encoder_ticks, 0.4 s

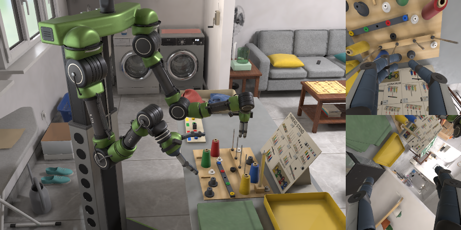R joints 6 5 138 4 -106 -76, 541 -173 1230, 62 61 -49, -20 73 65, 126, tips 0 -75 146, 12 74 147, -12 74 147. L joints 13 21 89 -42 -107 -101, 555 400 1025, 0 0 -100, -28 96 0, 20, tips 0 19 146, 12 -18 147, -12 -18 147. Torso joints 763. Base. Camera 970 -1169 1932, -42 79 -45, 88 47 0
2119,2106,3623,2089,840,1179,126,0,-75,146,12,74,147,-12,74,147,2197,2287,3058,1568,831,902,20,0,19,146,12,-18,147,-12,-18,147,763,0,0,2048

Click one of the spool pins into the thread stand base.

2116,2106,3623,2087,840,1180,126,0,-75,146,12,74,147,-12,74,147,2199,2287,3059,1570,832,901,20,0,19,146,12,-18,147,-12,-18,147,763,3,-10,2024
